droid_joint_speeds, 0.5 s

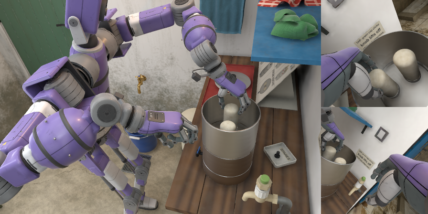R joints 126 94 -90 134 -102 56 -149, 414 -282 390, 30 9 -95, 91 26 31, 42, tips 15 18 124, 23 75 126, 6 75 125, -10 40 66. L joints 117 22 -101 97 65 -66 70, 540 -17 281, 0 0 -100, -97 22 0, 43, tips 14 -18 124, 23 -77 126, 6 -75 125, -10 -43 55. Torso joints 504. Base. Camera 538 -721 921, -26 70 -66, 96 24 -12

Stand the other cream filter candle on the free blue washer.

[-0.01, 0.00, -0.01, 0.00, -0.01, -0.01, 0.00, 0.57, 0.000, 0.000, 0.000, 0.000, 0.000, 0.000, 0.000, 0.000, 0.000, 0.000, 0.000, 0.000, -0.22, 0.13, 0.23, -0.43, 1.14, 0.41, -2.50, 0.70, -0.001, 0.013, 0.006, 0.001, -0.008, 0.002, -0.001, -0.006, 0.002, 0.000, 0.000, 0.000, 0.003, 0.000, 0.000, 0.000]
